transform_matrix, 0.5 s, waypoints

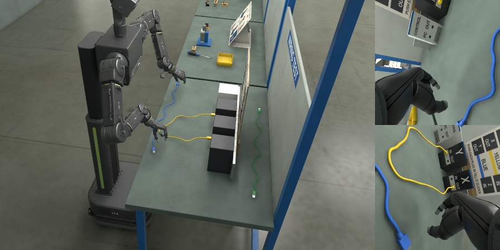R 303 -170 64, 23 -39 -89, 88 47 2, 17, tips 12 18 104, 13 60 105, 5 37 62, -9 34 55, -18 33 49. L 308 439 69, 11 45 -88, -98 19 -2, 17, tips 13 -19 104, 13 -60 105, 5 -37 62, -9 -33 56, -18 -33 50. Base. Camera 603 -1585 1329, -9 78 -62, 99 15 5
right matrix: -0.410 0.881 0.234 0.303 0.788 0.472 -0.395 -0.170 -0.459 0.023 -0.888 0.064; gripper: 0.017; thumb: 0.012 0.018 0.104; index: 0.013 0.060 0.105; middle: 0.005 0.037 0.062; ring: -0.009 0.034 0.055; little: -0.018 0.033 0.049
left matrix: -0.155 -0.982 0.108 0.308 -0.872 0.187 0.453 0.439 -0.465 -0.024 -0.885 0.069; gripper: 0.017; thumb: 0.013 -0.019 0.104; index: 0.013 -0.060 0.105; middle: 0.005 -0.037 0.062; ring: -0.009 -0.033 0.056; little: -0.018 -0.033 0.050
base: 0.000 0.000 0.000

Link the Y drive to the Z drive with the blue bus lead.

right matrix: -0.283 0.949 0.142 0.260 0.850 0.317 -0.421 -0.191 -0.444 0.002 -0.896 0.046; thumb: 0.013 0.018 0.104; middle: 0.005 0.036 0.062; little: -0.018 0.033 0.050
left matrix: -0.001 -1.000 -0.003 0.274 -0.895 0.000 0.445 0.501 -0.445 0.003 -0.895 0.047; little: -0.018 -0.033 0.049
